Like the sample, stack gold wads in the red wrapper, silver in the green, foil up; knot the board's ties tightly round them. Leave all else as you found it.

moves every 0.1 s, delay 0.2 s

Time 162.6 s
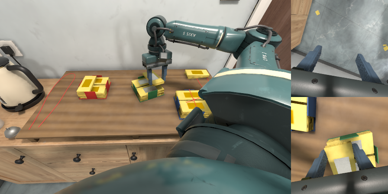C545 R514588358507599488408501461055e581539338 L392563198500600500526500403076e410538131 E455545

R502511503
R501509503500500501500
R501508502503500501500
R501508502505500502500
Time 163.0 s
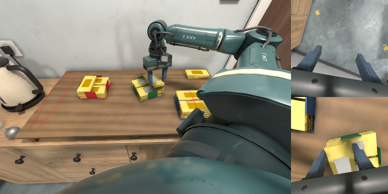C545 R515592359506599487408500460055e581539338 L392563198500600500526500403076e410537131 E455545

R501509502508500504500
R501509501509500504500
R501506500506500503500
R500503500502500501511
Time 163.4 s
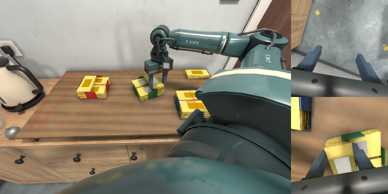C545 R515595360502600496408500460055e584540336 L392563198500600500526500403076e410537131 E455545

hold
hold
hold
hold
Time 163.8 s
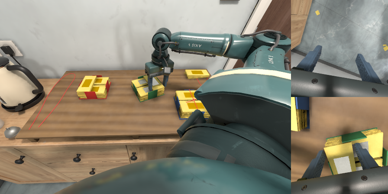C545 R515597360500600500409500460066e586540334 L392563198500600500526500403076e410537131 E455545

R500500500
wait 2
R501488500
R503477501500502500510
R511476508500512500500
R520482516500522500500
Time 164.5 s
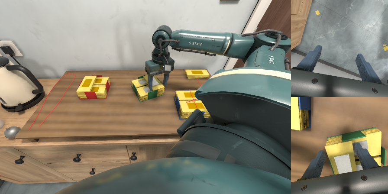C545 R516593360500600499408500460066e586540334 L392563198500600500526500403076e410537131 E455545

R527488521500529500500
R530492523500533500500
R531495524500534500500
R532496525500534500500
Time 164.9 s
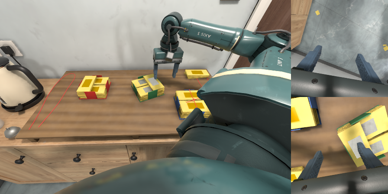C545 R523586366500600500401500488076e590540331 L392563198500600500526500403076e410537131 E455545

R531497525500533500500e506504494
R531499524500533500500e504505496 Le497504501
R531500524500534500500
R531502524500534500500
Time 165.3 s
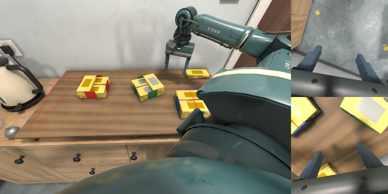C545 R539584378500600499410500544076e593540328 L392563198500600500526500403076e410537131 E455545

R531504525500534500500
R531506525500534499500
R531507524500533499500
R530508524500533500500
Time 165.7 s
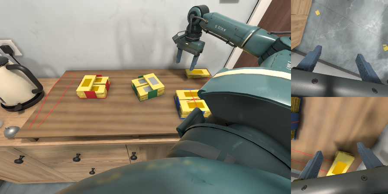C545 R551584387499600499439500579076e594541327 L392562198500600500526500403076e409538131 E455545

R527508522501530500500
R523507518501524499500
R513504510500513499500
R504501503500504500500
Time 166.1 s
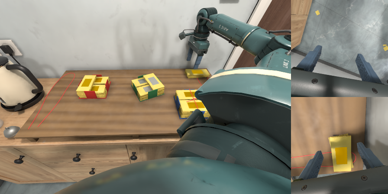C545 R565588398500600500488500599076e593540328 L392562198500600500526500403076e409538131 E455545

hold
hold
R497507498501501500497e502494498 Le503493498
R494516497501502500500
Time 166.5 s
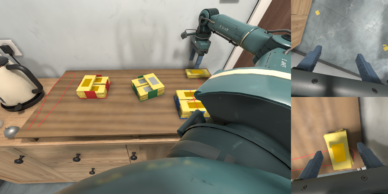C545 R567589400500600500496500600076e592540329 L392563198500600500526500403076e409538131 E455545

R493521496501503500500
R493523496500503500500
R495519498
R498515500
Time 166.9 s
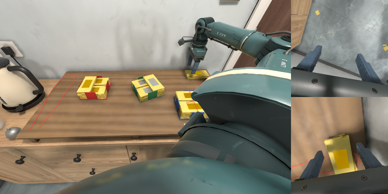C545 R565597398500600501500499600073e593541328 L392564198500600500526500403076e410538130 E455545

R500509500
R500504500
hold
hold
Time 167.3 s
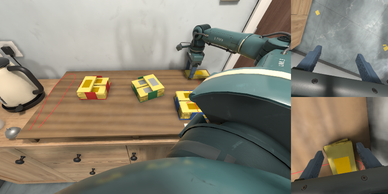C545 R564603398500600501500499600073e593541328 L392564198500600500526500403076e410538130 E455545

R500500500500500500497
hold
R500500500500500500497
R500500500500500500497
R500500500500500500497
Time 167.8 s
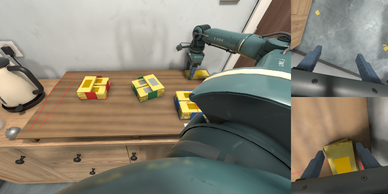C545 R564603398500600501500499600070e593541328 L392564198500600500526500403076e410538131 E455545

R500500500500500500497
R500500500500500500497
R500500500500500500497
R500500500500500500497
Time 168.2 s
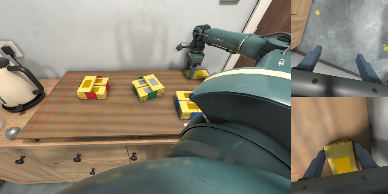C545 R564603398500600501500499600064e593541328 L392564198500600500526500403076e410538131 E455545

R500499500500500500497
R500499500500500500497
R500500500500500500497
hold
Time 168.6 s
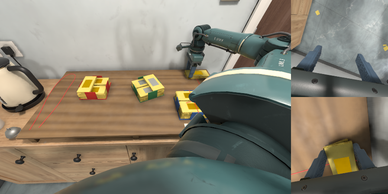C545 R564603398500600501500499600058e593541328 L392564198500600500526500403076e410538131 E455545

R500500500500500500497
R500500500500500500497
R500500500500500500497
R500498500500500500497
R500487500500500500497
R499475499
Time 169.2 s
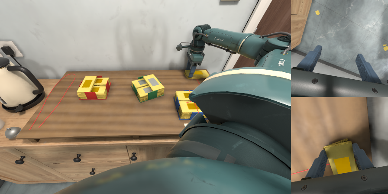C545 R564603398500600501500499600056e593541328 L392564198500600500526500403076e410538131 E455545

R492465497500497500497
R483463494500493501500
R468474489500488501500
R457487484500483501500
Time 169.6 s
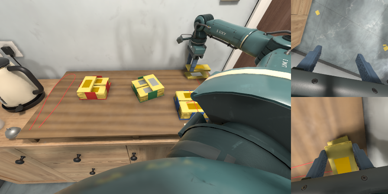C545 R563593397500600501499499600055e593540328 L392564198500600500526500403076e410538131 E455545

R451493482499481501500
R450494482499481501500
R450494482499481501500
R450495482499481502500
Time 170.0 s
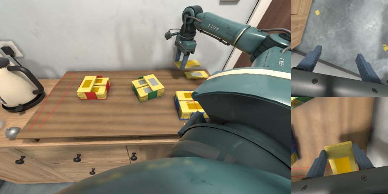C545 R546585391498600500476499597055e590540331 L392564198500600500526500403076e410538131 E455545

R450496482499481502500
R451496482499481501500e478496515 Le501500500
R451497482499481501500
R450498482499481502500
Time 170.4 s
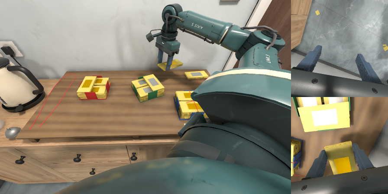C545 R521583382496600498446500584055e583540337 L392564198500600500526500403076e410538131 E455545

R450500482498481501500
R450500482499481501500
R450501482499481501500e465497513
R451502482499481501500e462496512
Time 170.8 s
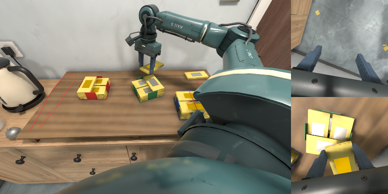C545 R499583375496600495424501565055e570539344 L392565198500600500526500403076e410538130 E455545

R451503482499481501500
R451504482498481501500
R452505482498481501500
R451506482499481501500
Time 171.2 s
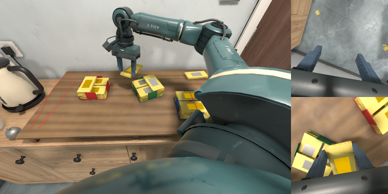C545 R478584366497600492408500540055e553538349 L392564198500600500526500403076e410538131 E455545

R451507482499481500500
R453506483499481500500
R460505486499484501500
R471504489499489501500
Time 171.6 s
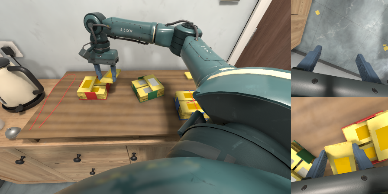C545 R456586359500599488401501512055e533539351 L392564198500600500526500403076e410538131 E455545

R485502494500494500500
R495501498
R500500500500500501500
hold
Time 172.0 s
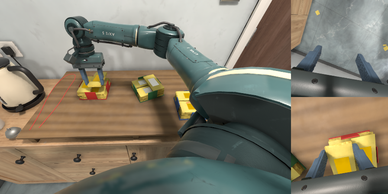C545 R446588355501599488400501497055e519540349 L392564198500600500526500403076e410538131 E455545

R500501501
R501506501500501500500
R502512500499501500500
R502513501
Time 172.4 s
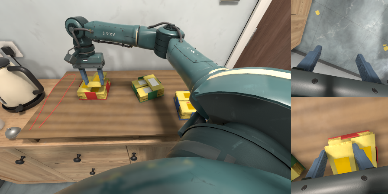C545 R445588355500599487400500497055e519540349 L392564198500600500526500403076e410538131 E455545

R501510503501500500500
R501509502505500500500
R501510501507500500500
R501507500506500500500
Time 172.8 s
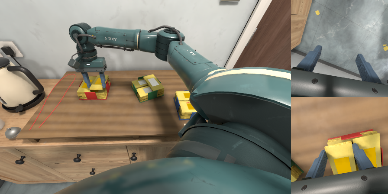C545 R446593355500599488400500498055e520542349 L392564198500600500526500403076e410538131 E455545

R500503500502500500511
R500501500
R500500500500500500500
hold
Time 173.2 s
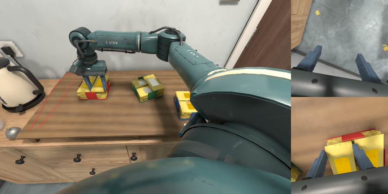C545 R446596356500600494400500498055e521543349 L392564198500600500526500403076e410538131 E455545

R500500500
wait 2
R503488501500501500510
R509477503500503500500e509486501
R525479509500510500500
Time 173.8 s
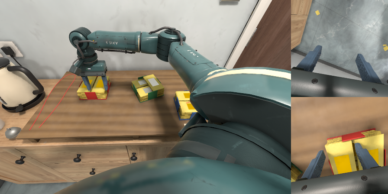C545 R446596355500600494400500498066e521543349 L392564198500600500526500403076e410538131 E455545

R542488515501517500500
R549492518501519500500
R550493518500519500500
R550495518500520500500
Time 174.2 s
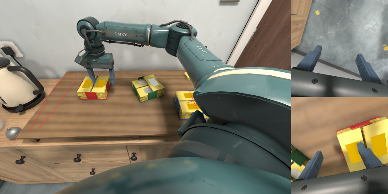C545 R454589358500600495400500509076e532539351 L392564198500600500526500403076e410538131 E455545

R550496518500520500500
R550496518500519499500
R550497518500519499500
R550498518500520499500
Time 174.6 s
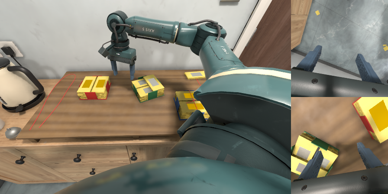C545 R479586367497600497409499541076e553539350 L392564198500600500526500403076e410538131 E455545

R551499518500520499500
R550500518501519499500
R550501518501519499500
R550502518500520499500
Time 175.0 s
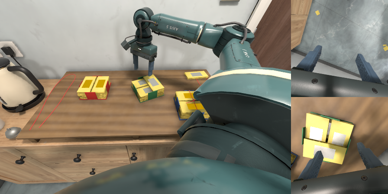C545 R498585374498600497423500563076e570539344 L392564198500600500526500403076e410538131 E455545

R551503519500520500500
R551504519501519500500
R550505518500519499500
R550506518500520499500
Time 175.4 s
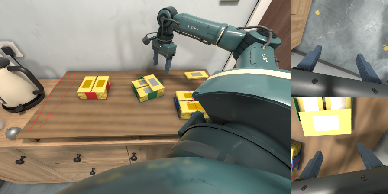C545 R520585382498600498445500583076e582540337 L392564198500600500526500403076e410538131 E455545

R549507518500519499500
R550507518500519499500
R548507517500518499500
R541506514501516499500
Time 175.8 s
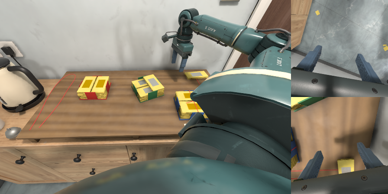C545 R542587390498600499472500596076e590540331 L392564198500600500526500403076e410538131 E455545

R531505511501512499500
R516503506500506499500
R505501502500502500500
hold
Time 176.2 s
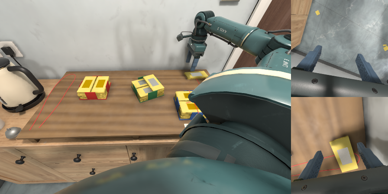C545 R563591397499600500499500600076e593540328 L392564198500600500526500403076e410538131 E455545

hold
R499510499500496499497
R500520499500493499500
R500526499500491500500
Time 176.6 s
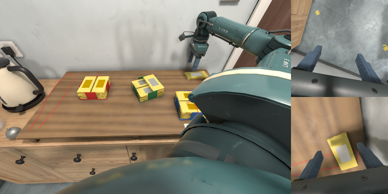C545 R564591398499600500501500600076e593540328 L392564198500600500526500403076e410538131 E455545

R500528498500491500500
R500524499500494500500
R500518500
R500510500
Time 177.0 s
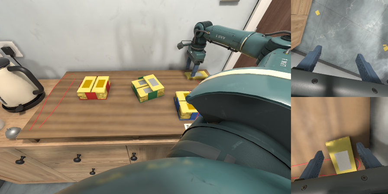C545 R564600397500600500490500600073e593540328 L392564198500600500526500403076e410538131 E455545

R500504500500500500497
R500501500
R500500500500500500497
hold
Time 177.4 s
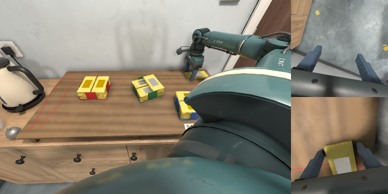C545 R564606397500600500487500599070e593540328 L392564198500600500526500403076e410538131 E455545

R500500500500500500497
hold
R500500500500500500497
hold
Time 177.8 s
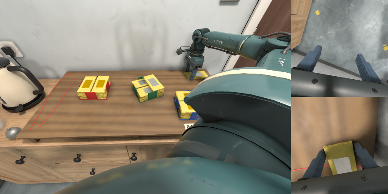C545 R564607397500600500487500599064e593540328 L392564198500600500526500403076e410538131 E455545

R500500500500500500497
hold
R500500500500500500497
hold
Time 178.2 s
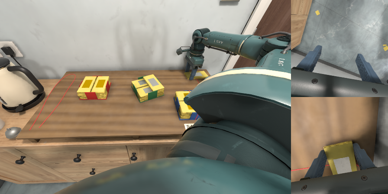C545 R564607397500600500487500599058e593540328 L392564198500600500526500403076e410538131 E455545

R500498500500500500497
R500487500
R500474500500500500497
R498461499500501500500
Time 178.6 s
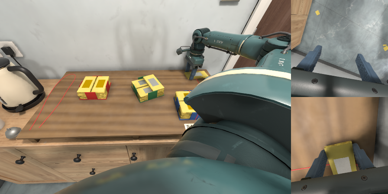C545 R564606397500600500487500599056e593540328 L392564198500600500526500403076e410538131 E455545

R493456497500503500497
R477465492500512501497
R460480487500521502500
R451489485500525503497
